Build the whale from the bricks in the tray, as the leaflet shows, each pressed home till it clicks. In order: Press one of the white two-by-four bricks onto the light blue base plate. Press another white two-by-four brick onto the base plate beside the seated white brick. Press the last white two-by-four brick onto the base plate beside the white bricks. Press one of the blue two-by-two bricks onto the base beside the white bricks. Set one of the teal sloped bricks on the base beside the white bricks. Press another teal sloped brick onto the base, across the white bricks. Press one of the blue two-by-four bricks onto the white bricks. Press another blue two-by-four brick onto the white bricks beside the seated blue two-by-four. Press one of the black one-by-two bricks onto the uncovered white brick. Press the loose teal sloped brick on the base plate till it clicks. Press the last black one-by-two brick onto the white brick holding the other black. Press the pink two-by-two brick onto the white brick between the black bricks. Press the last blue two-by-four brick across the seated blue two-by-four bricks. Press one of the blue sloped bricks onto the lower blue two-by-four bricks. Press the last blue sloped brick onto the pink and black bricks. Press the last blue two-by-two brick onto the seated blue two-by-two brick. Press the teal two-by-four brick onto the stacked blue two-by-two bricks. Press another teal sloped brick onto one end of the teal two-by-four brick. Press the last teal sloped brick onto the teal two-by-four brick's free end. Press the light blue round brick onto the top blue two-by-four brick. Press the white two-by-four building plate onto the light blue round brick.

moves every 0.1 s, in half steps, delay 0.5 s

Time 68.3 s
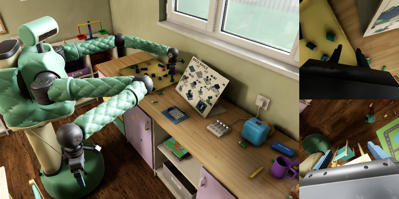C535 R426691388500600500524500403110e484651496 L542729649500600500486500401044e427664704

hold
L497496501
hold
hold
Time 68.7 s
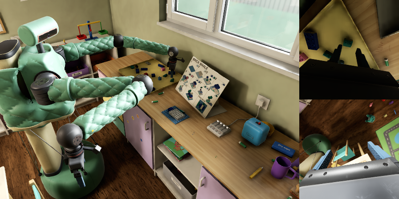C535 R426691388500600500524500403110e484651495 L544734662500600499476499403044e425667707

L497504501
L498510499
L498518499
L499522502501500498500
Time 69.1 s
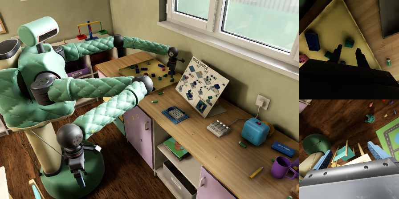C535 R426691388500600500524500403110e484651496 L544734662500600500476500403044e425667707

L499526502
L497526501
L496524500
L497518501
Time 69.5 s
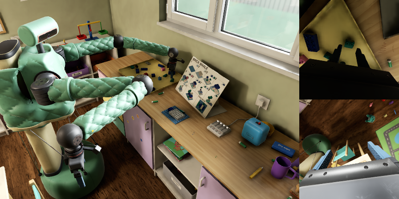C535 R426691388500600500524500403110e484651496 L544737662500600500476500403044e425668707

L497508501
hold
hold
L499498502500500500460
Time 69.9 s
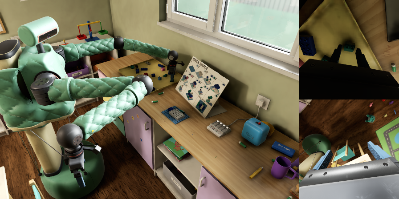C535 R426691388500600500524500403110e484651496 L544743662500600500476500403044e425672707

L499498502500500500460
L497498501500500500460
L497496501500500500462
hold
hold
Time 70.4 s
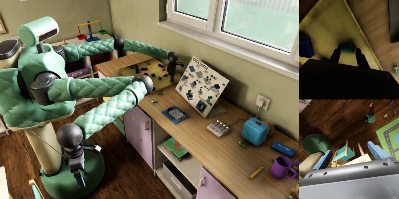C535 R426691388500600500524500403110e484651496 L544744662500600500476500403044e425672707

L497492501
L497470501e513490487
L497446496e510478489
L494442471500494500500e516480481
L491454442500486500500e523488471
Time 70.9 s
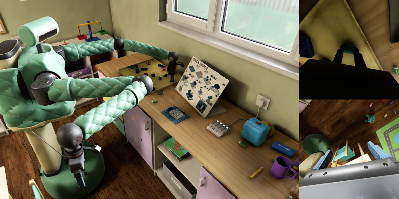C535 R426691388500600500524500403110e484651496 L544744662500600500476500403031e425672707

L490466417500482500500e528498462
L488474403500482500500e530500457
L484484396500482500500e535502452
L484486396499480502500e535504448
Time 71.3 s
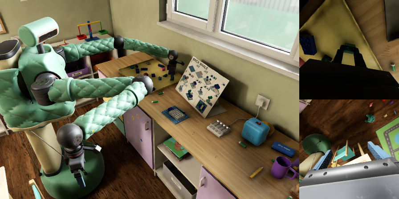C535 R426691388500600500524500403110e484651495 L544737661500600500476500403031e425667707

L487488395499480502500e534506445
L487486395498480499500e538502441
L484496396498480499500e536512440
L487490395498480499500e535508437
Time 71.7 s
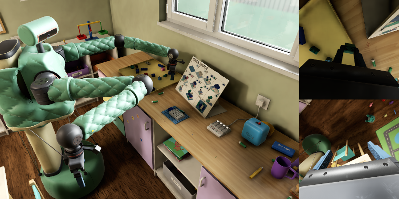C535 R426691388500600500524500403110e484651496 L542731642500600501489501401031e430665701

L485494395500480500500e535506433
L484498396500480500500e534510432
L486494397498480499500e536510426
L485494395498480499500
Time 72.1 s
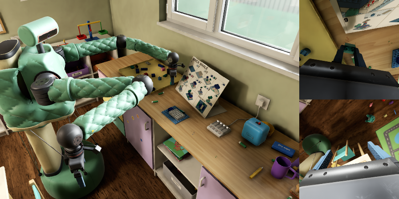C535 R426691388500600500524500403110e484651496 L539729619500600500505500400031e437664691

L483498394500480500500
L485500395500482500500
L486502393500482500500e527510413
Re501510512 L487504395499480497500e526510410
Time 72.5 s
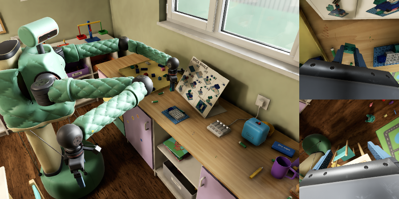C535 R426691388500600500524500403110e484651496 L537729596500600500520500402031e443664679

L484504396499480497500e524514411
L483512395500480500500e523520404
L489508401500480500500e518514404
L486520406498482499500e517526408
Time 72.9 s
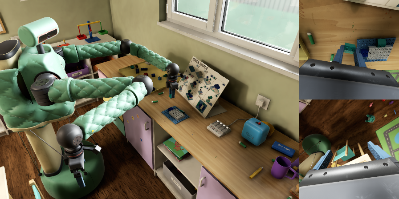C535 R426691388500600500524500403110e484650496 L535729573499600500534500406031e449665663

L490516430498486499500
L494518463498492499500
L495510484498496499500
L496502498
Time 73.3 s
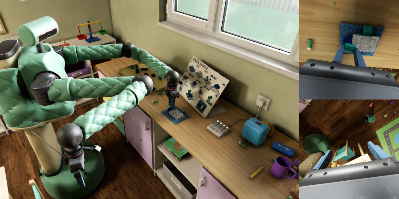C535 R426691388500600500524500403110e484651496 L532731550500600501548501412031e454666646

hold
hold
L499504502
L499512502
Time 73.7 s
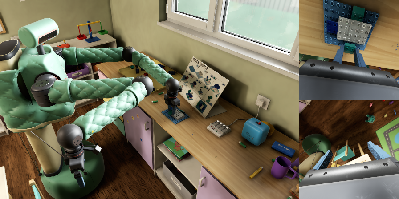C535 R426691388500600500524500403110e484651496 L531736537500600500556500417031e455669638

L499516502
L499516502
L499514502
L499512502
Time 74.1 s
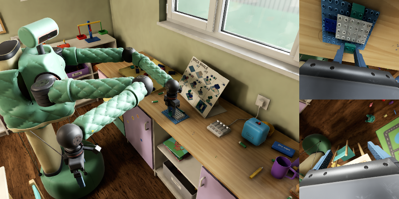C535 R426691388500600500524500403110e484651496 L531737537500600500556500417031e455669638

L497508501
L496506503
L499506502
L499506502
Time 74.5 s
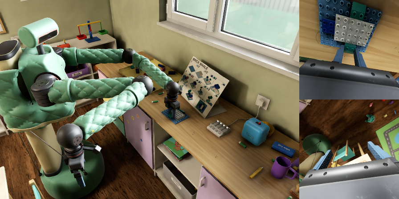C535 R426691388500600500524500403110e484651496 L532741537500600500556500417031e455672637

L497508501
L497512501
L497516501502500501500
hold
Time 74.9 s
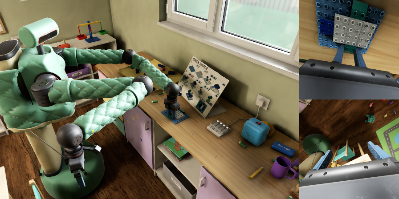C535 R426691388500600500524500403110e484651496 L532743537500600500556500417031e455673637

L497508501
L497502501
L497500501
hold
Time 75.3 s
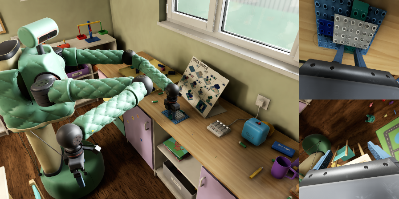C535 R426691388500600500524500403110e484651496 L532744537500600500556500417031e455674637

hold
L497500501500500500540
L497500501500500500540
L497500501500500500540
L497500501500500500540
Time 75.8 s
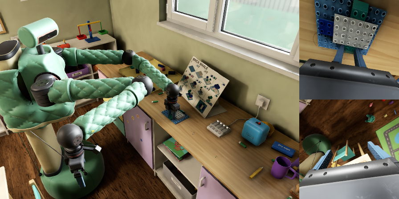C535 R426691388500600500524500403110e484651496 L532744537500600500556500417031e455674637

L497496501500500500519
hold
L497492501
L497476501e503492486
L497458505
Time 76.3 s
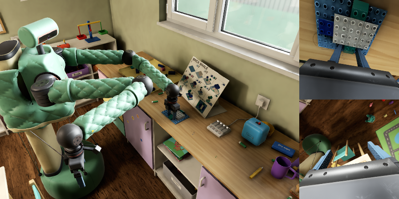C535 R426691388500600500524500403110e484651496 L532744537500600500556500417065e455674637

L490448524
L481448547500498500500
L474454574
L466468590500498500500e483486585
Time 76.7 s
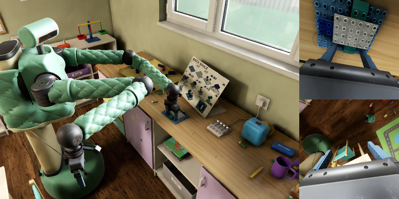C535 R426691388500600500524500403110e484652496 L531744537499600500556501417073e455673637

L465476599500496500500
L464480600500496500500
L464486600499496502500
L466488601e469498585
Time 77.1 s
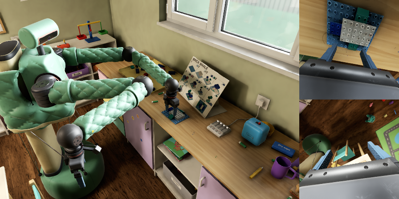C535 R426691388500600500524500403110e484652496 L529733544500600500556500417073e453667648

L465490603500496500500
L463490602
L463494602501498503500
L463498602501496503500e457504573
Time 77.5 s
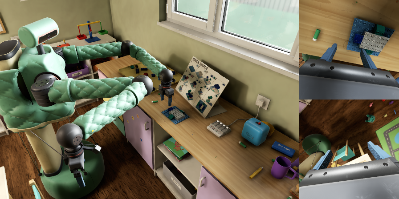C535 R425691388500600500524500403110e484651496 L522729565501600500558500419073e447665670

L464500600e455500574
L464500600500496500500e448504573
L465506599e448512568
L465506599500498500500e448508566
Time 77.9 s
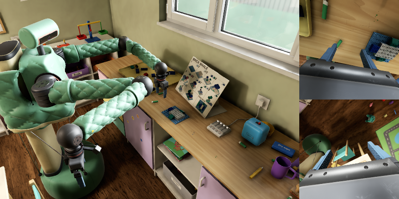C535 R426691388500600500524500403110e484652496 L514727587501600500560500420073e437664691

L466512597500498500500
L467516593502496501500
L475520564
L483522539
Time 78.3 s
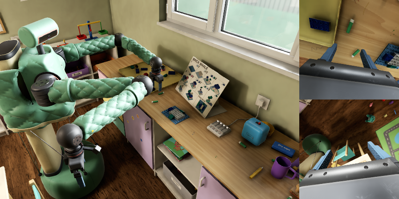C535 R426691388500600500524500403110e484651496 L506728609500600500563500422073e424663709

L492514516
L497502505500498500500
hold
hold
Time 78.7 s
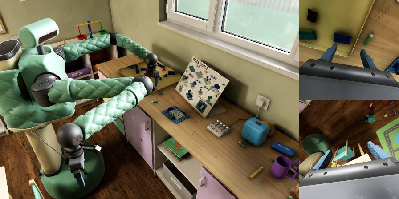C535 R426691388500600500524500403110e484652496 L499731628500600500564500423073e412665721

L499504502
L499512502e509506491
L497518501
L497522501498502499500
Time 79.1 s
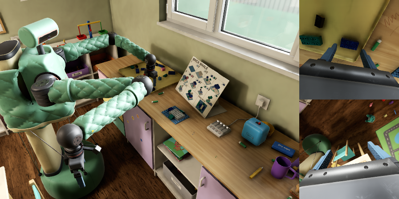C535 R426691388500600500524500403110e484652496 L498734632500600501565500424073e411666722

L496530500
L497526501
L497522501
L497518501
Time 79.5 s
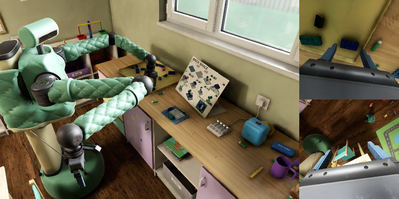C535 R426691388500600500524500403110e484651496 L498736632500600501565501424073e411666722

L497510501
hold
L499496502
hold
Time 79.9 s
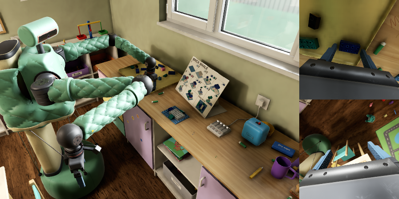C535 R426691388500600500524500403110e484651496 L498742632500600500564500423073e411670722

L497496501500500500460
L497498501500500500460
L500498500500500500460
L500498500500500500460
L497496501500500500490
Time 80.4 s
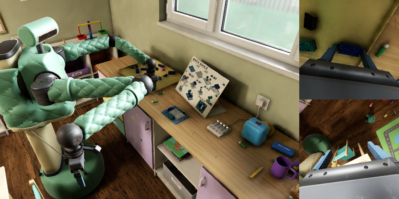C535 R426691388500600500524500403110e484651496 L498744632500600500564500423073e411671722

L497496501500500500490
L497492501500500500490
L497472501
L501448498e507480495
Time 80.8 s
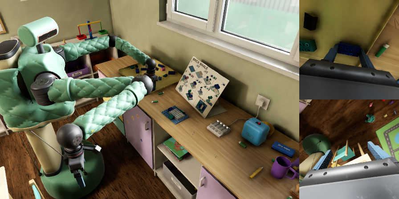C535 R426691388500600500524500403110e484651496 L498744632500600500564500423063e411671722

L511438478e524476478
L522440455500502500500e542480460
L535452430e558488442
Re502508514 L544464415500502500500e568492426
L547474405500504500500e574492414
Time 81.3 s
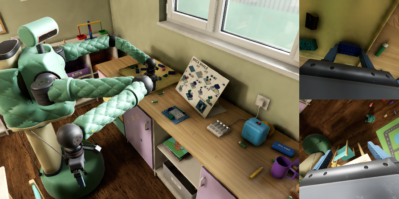C535 R426691388500600500524500403110e484651496 L498740632500600500564500423063e411668722

L549478401
L548482403499504497500
L549486401499504497500
L549490401e562502397
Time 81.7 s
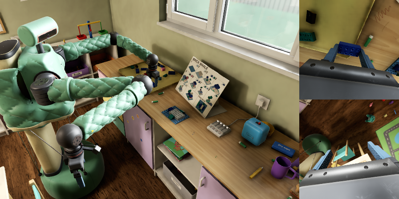C535 R426691388500600500524500403110e484651496 L504729620499600500563500423063e421663712

L551492402500504500500e558500392
L551494400e553506388
L549498401499504497500e549514383
L548502403e543514385
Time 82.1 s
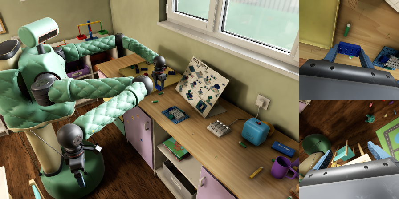C535 R426691388500600500524500403110e484651496 L515726599499600500561500421063e435663693

L549506406499504497500
L548510408
L543514417501502498500
L531522437501502498500e517520402
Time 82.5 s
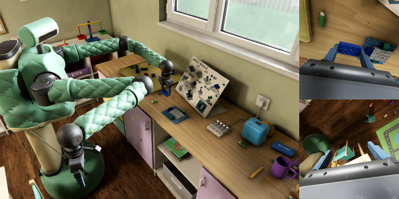C535 R426691388500600500524500403110e484651496 L527725577499600500559501419063e447662671

L518522464499502497500
L506512487
hold
L497498501
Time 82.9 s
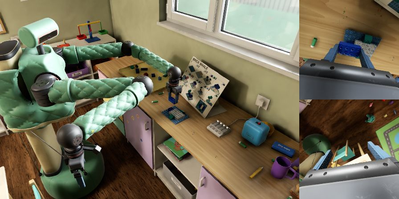C535 R426691388500600500524500403110e484651496 L539727556499600500557501418063e453665647

hold
hold
hold
hold
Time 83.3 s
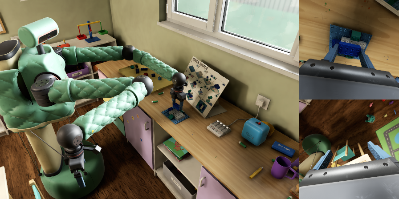C535 R426691388500600500524500403110e484651496 L542731549500600500556500417063e454666641

L496496503
hold
hold
hold
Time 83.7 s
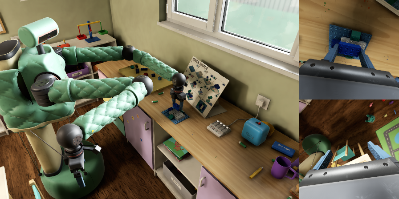C535 R426691388500600500524500403110e484651496 L542732549500600500556500417063e454666641

L497502501
L499508502
L499514502
L496516503
L496514503
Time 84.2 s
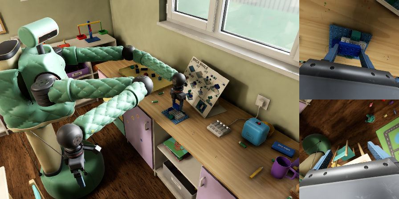C535 R426691388500600500524500403110e484651496 L542732549500600500556500417063e454666641

L497510501
L497508501
L497506501
L499506502
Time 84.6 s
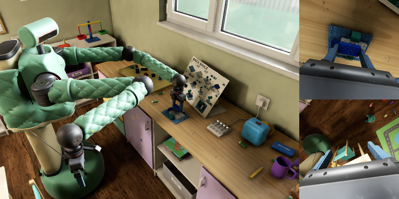C535 R426691388500600500524500403110e484651496 L542735549500600500556500417063e454668641

L497508501
L497512501
L497518501
L497524501
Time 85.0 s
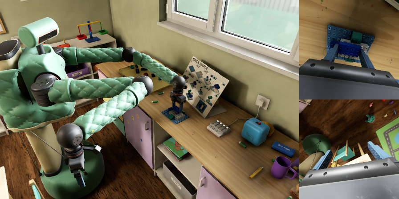C535 R426691388500600500524500403110e484651496 L542738549500600500556500417063e454670641

L497526501
L497512501
L496504503
L496502503
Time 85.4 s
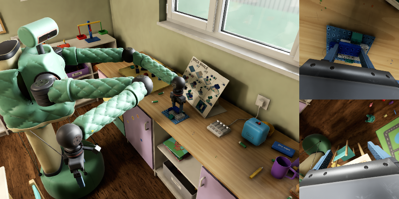C535 R425691388500600500524500403110e484651496 L542738549501600500556500417063e454671640

hold
hold
L497502501499500502513
hold
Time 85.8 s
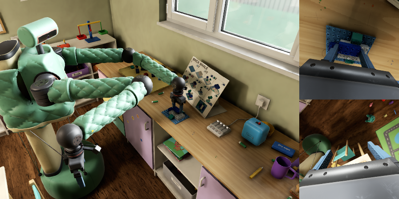C535 R426691388500600500524500403110e484651496 L543739549501600500556500417063e454671640

hold
hold
L497496501500500500500
hold
L495484502e501498485
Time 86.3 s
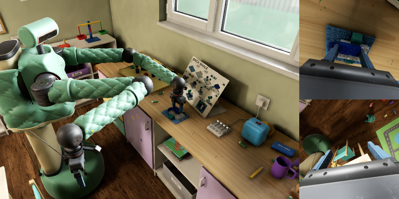C535 R426691388500600500524500403110e484651496 L543739549500600500556500417063e454671640

L496468503e504488482
L491456518500502500500
L477460542500504500500
L467464571500506500500
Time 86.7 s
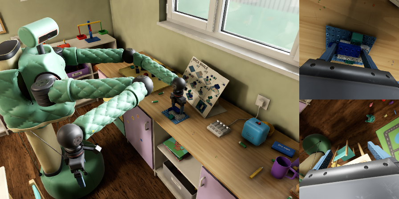C535 R426691388500600500524500403110e484651496 L543740549500600500556500417076e454672640

L458476589500508500500e480494586
L453480600500508500500e476496593
L451484599499508502500e474496590
L450492600499508502500
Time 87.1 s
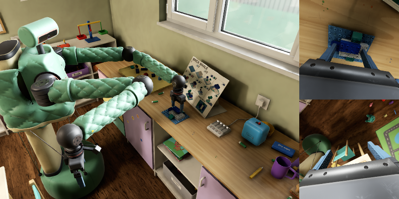C535 R426691388500600500524500403110e484651496 L541734551500600500556500417076e453667646

L454488602500508500500
L452490601499508502500
L451492599501508503500e459502578
L452494601502508501500e454498580
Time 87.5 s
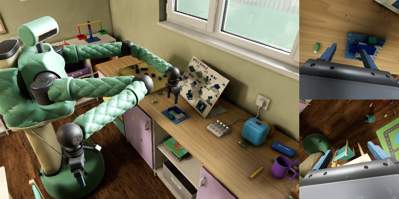C535 R425691388500600500524500403110e484651496 L532729570501600500551500414076e447664669

L452492601500508500500e449502580
L450498600499508502500e446510578
L454494598499508502500e448500570
L452496601500508500500
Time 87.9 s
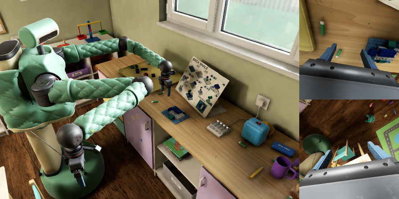C535 R426691388500600500524500403110e484651496 L522727592500600500546500411076e437663690

L452496601502508501500
L451496599501508503500
L451498599499508502500e436502562
L452500601500508500500
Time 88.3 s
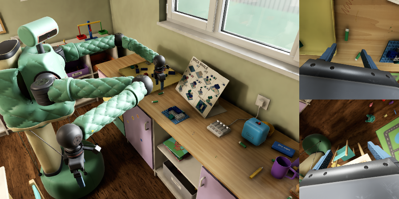C535 R426691388500600500524500403110e484651496 L511727613500600500540500408076e424662709

L452498601500508500500
L451500599500508500500
L452502601500508500500e426502550
L452502601502508501500
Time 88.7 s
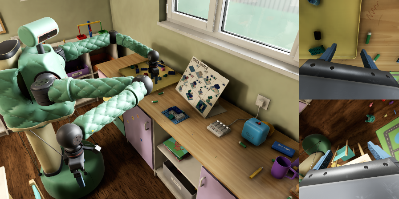C535 R426691388500600500524500403110e484651496 L501726635500600500534500406076e408662725

L454500598502508501500
L451502599499508502500
L453504600499508502500e424504536
L454506598500506500500e429498530
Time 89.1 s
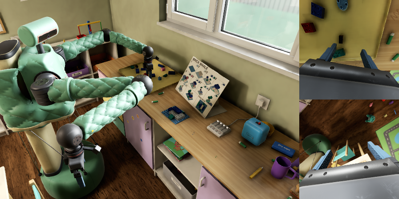C535 R426691388500600500524500403110e484651496 L491727657501600500528500404076e390662738

L453506595500508500500
L452510597502508501500
L454514593502508501500
L463516580500506500500
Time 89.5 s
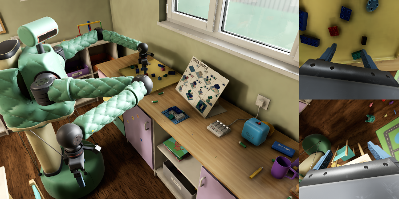C535 R426691388500600500524500403110e484651496 L480728678500600500522500402076e371663747

L473518554500504500500
L487514527
L495506511
hold
